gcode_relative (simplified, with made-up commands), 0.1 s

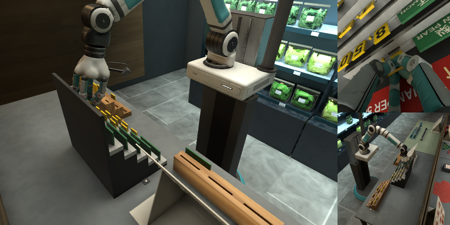R 693 -37 266, 25 -1 -97, 97 -1 25, 7, tips 0 -4 146, 11 -3 148, 8 13 146, -8 13 146, -11 -3 148. Base. Camera 925 573 627, -58 -61 -55, -74 68 3

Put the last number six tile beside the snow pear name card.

G91 G1 X0.0 Y0.0 Z0.0 A0.0 B0.0 C0.0 S0.0
